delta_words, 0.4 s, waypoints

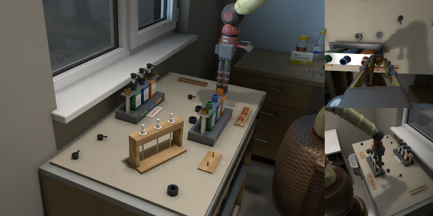R 265 498 1166, 0 100 0, 36 0 93, 29. Base. Camera 655, 2 47 88, 100 -3 0

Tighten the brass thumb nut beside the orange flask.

R right 0 ccw 22 close 15 B500500500
